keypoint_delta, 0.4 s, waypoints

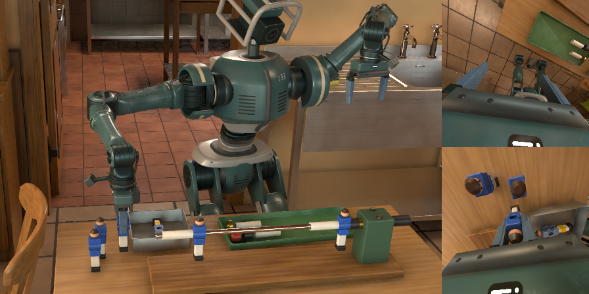R -222 880 1503, 0 100 -1, -21 1 98, 24. L 476 611 1886, 0 100 0, -91 0 -41, 110. Base. Camera 984, 2 39 92, 100 -5 0

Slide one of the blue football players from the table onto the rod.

R562473403494500523505499476 L501501499499500501499500501 B500500500
